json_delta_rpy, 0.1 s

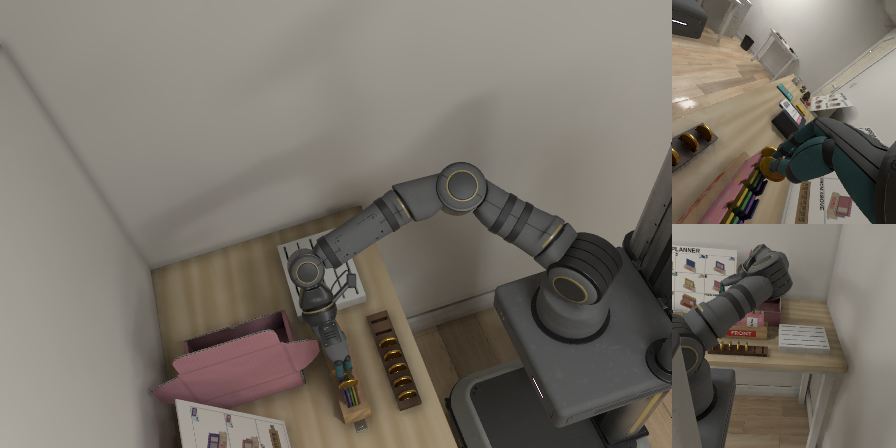R 519 -25 962, 0 12 -99, -1 99 12, 0, tips 14 34 104, 17 45 105, 2 44 105. Base. Camera 544 518 2195, -7 -57 -82, -95 29 -12

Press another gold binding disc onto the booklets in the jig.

{"arm": {"position": {"x": -0.1, "y": 0.1, "z": -3.4}, "rotation": {"roll": 0.1, "pitch": 0.0, "yaw": 0.1}}}
